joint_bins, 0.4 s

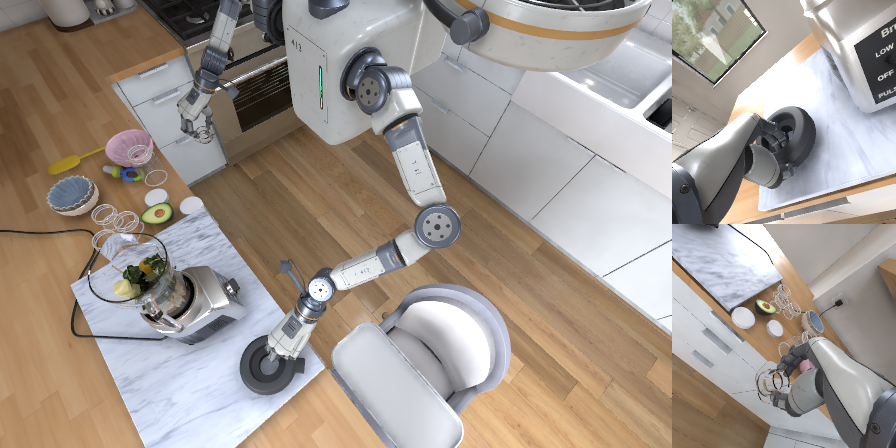R joints 97 111 -140 133 -164 37 -129, 284 -339 1061, 3 -15 -99, 100 10 1, 29, tips 14 23 124, 23 68 125, 7 66 125, -10 43 55, -22 42 51. L joints 23 63 -59 91 7 -32 75, 462 339 977, 16 3 -99, -98 -13 -16, 19, tips 15 -30 124, 24 -64 125, 7 -63 125, -10 -43 56, -22 -42 51. Torso joints 812. Camera 478 535 1825, -34 -38 -86, -77 64 1

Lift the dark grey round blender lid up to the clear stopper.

128 128 128 128 128 128 128 37 128 128 128 128 128 128 128 128 128 128 128 128 128 128 128 129 128 128 127 129 128 127 119 127 148 129 128 112 129 128 111 129 128 128 130 128 130 131 128
